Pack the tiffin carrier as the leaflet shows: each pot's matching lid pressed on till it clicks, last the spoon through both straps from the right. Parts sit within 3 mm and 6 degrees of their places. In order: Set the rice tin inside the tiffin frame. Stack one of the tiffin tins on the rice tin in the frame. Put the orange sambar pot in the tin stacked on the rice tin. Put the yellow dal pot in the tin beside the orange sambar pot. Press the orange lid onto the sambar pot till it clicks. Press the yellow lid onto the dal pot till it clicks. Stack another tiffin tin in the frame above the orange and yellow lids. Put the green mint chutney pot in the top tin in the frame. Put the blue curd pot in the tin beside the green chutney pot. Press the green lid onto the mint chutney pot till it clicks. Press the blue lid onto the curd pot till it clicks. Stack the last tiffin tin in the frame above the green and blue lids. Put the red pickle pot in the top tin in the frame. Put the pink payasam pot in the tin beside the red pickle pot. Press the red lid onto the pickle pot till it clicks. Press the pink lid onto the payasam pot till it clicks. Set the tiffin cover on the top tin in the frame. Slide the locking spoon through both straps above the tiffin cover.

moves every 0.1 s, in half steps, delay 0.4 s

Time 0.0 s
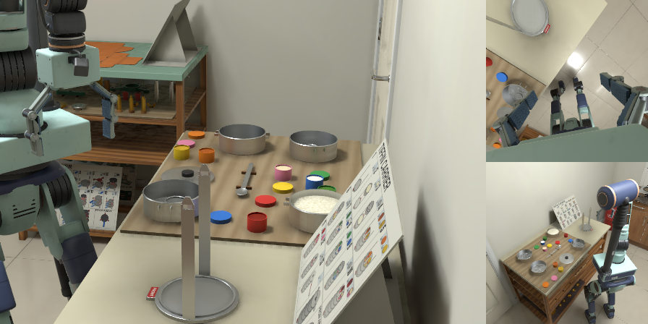C521 R427612553501600499428500431138e382513624

hold
B501500505
B504498518
B507497535
B510496551
B512495562
B513495566
B513495565
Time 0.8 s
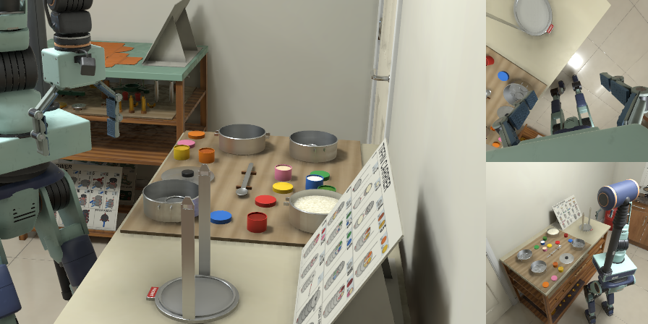C521 R430612554501600499430500428138e383513623

B511495557
B509496547
B506497531
B503499514
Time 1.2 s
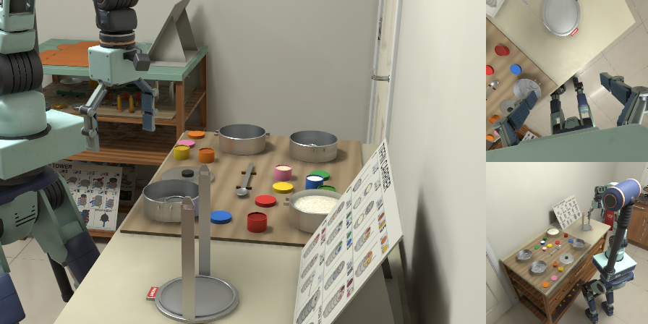C521 R450612563501600499445500417138e390513622

B500500503
B500500501
B500500503
B501500505
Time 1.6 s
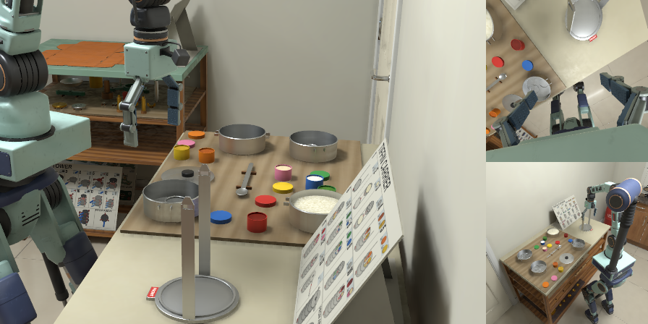C521 R462612571500600499456500410138e396513623

B501499507
B502499508
B502499509
B502499511
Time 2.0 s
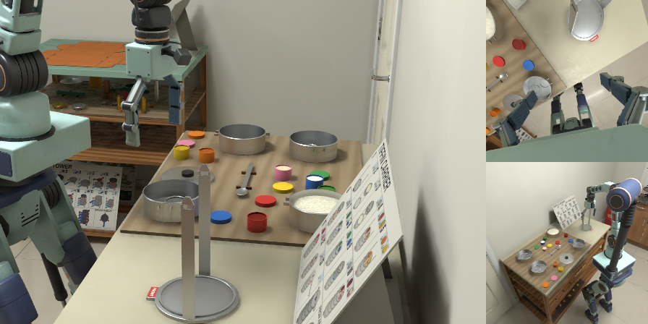C521 R462612572501600499456500410138e396513623

B502499512
B503499513
B503499514
B503499515
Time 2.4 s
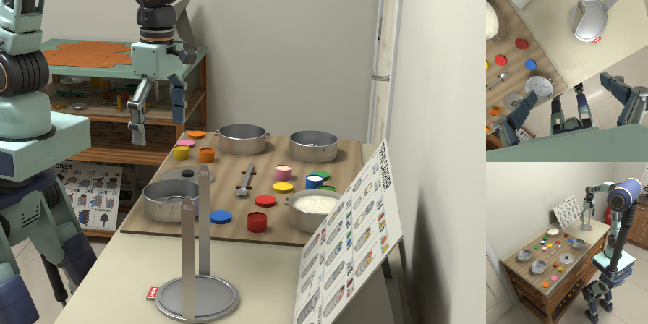C521 R464612574501600499458500409138e397513623

B503499516
B503498516
B503498517
B503498517
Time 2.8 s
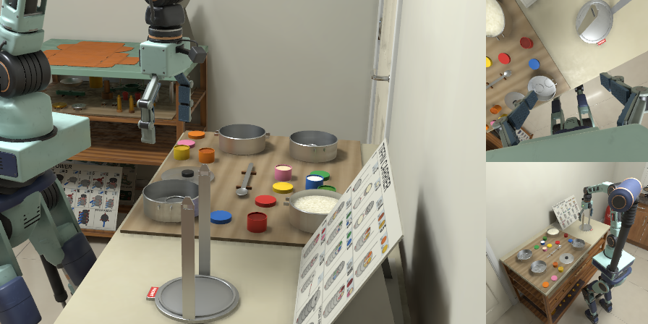C521 R468612577501600499462500407138e398513623

B503499517
B504499518
B504498518
B503498518
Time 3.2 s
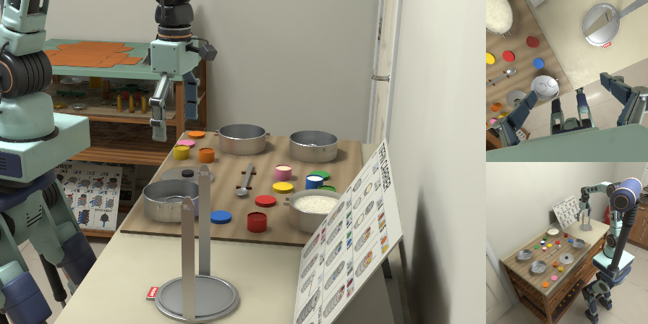C521 R473612581501600499467500405138e401513623

B503499517
B503499517
B503498516
B503498515
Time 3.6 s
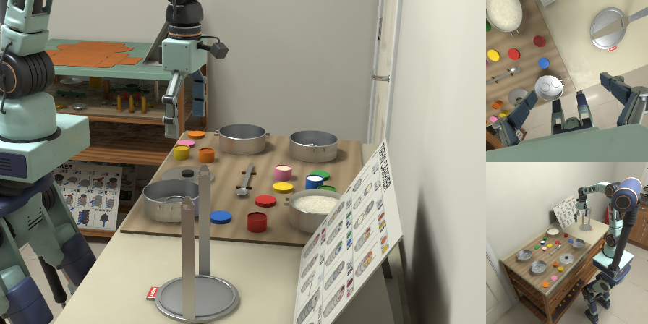C521 R477612585501600499472500404138e402513624

B503499515
B503499514
B503499513
B502499512
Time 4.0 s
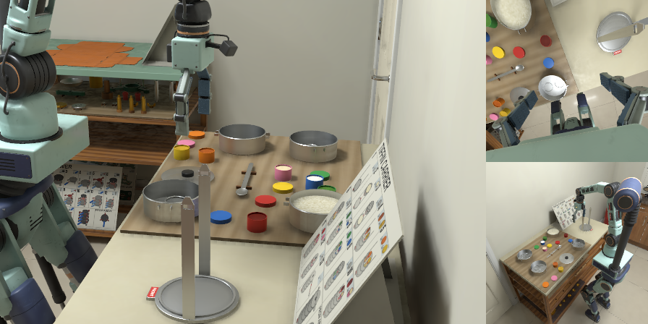C521 R480612589501600500477500403138e404513625

B502499511
B502499509
B502499508
B501500507
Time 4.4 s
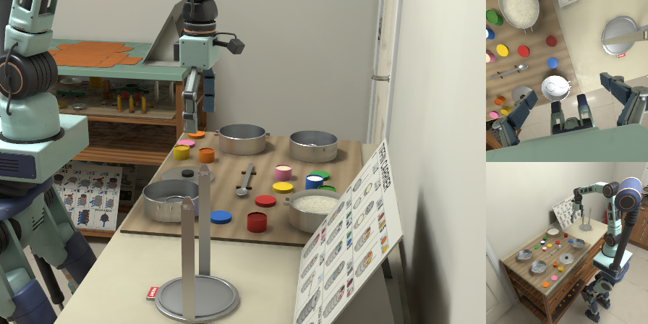C521 R484612594501600500481500402138e406513625

B501500505
B501500503
hold
hold
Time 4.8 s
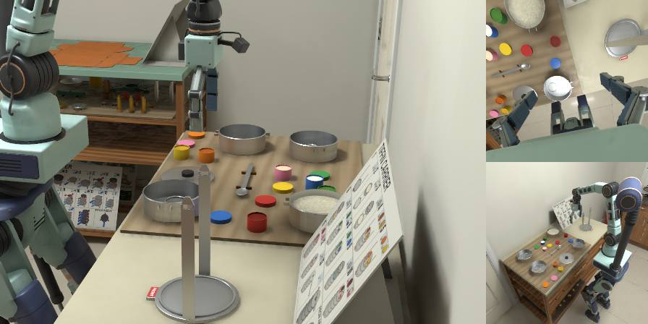C521 R485612596501600500484500401138e407513626

hold
hold
hold
hold
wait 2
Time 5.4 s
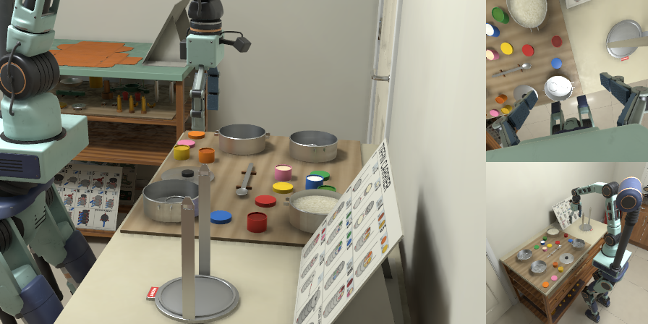C521 R486612597501600500484500401138e407513626

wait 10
R516512505
R536526509
R562544517500502500500
R578556522499508502500
R586562524501520503500
R586562527502530504500
R585562526502536504500
